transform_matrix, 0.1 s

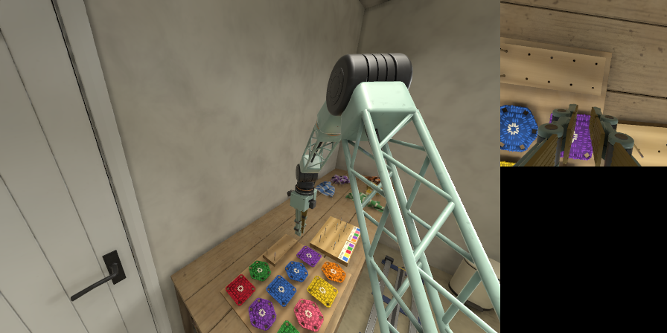R 806 -59 140, 1 -1 -100, 70 -72 2, 20. Base. Camera 73 210 776, 94 0 -34, 0 -100 0
matrix: 0.716 0.698 0.013 0.806 0.698 -0.716 -0.012 -0.059 0.001 0.018 -1.000 0.140; gripper: 0.020
base: 0.000 0.000 0.000

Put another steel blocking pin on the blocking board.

matrix: 0.715 0.699 0.000 0.779 0.699 -0.715 0.001 -0.012 0.001 -0.001 -1.000 0.141
